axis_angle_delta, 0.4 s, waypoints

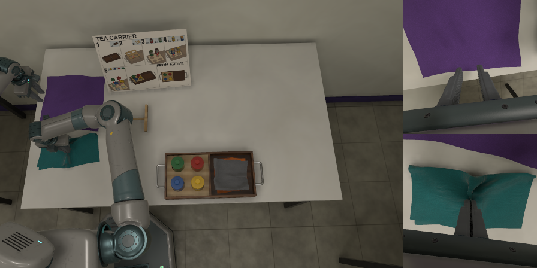R 522 122 31, 0 0 -100, -8 -100 0, 2. L 791 229 83, 0 -1 -100, -99 12 0, 33. Base. Camera 60 -456 1417, 32 -4 -95, -12 -99 0

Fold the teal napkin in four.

right position: 0.0 0.0 2.0; rotation: -0.23 -0.65 0.73 0.4; gripper: 0.4
left position: -0.1 0.0 -0.1
base: 0.0 0.0 0.0
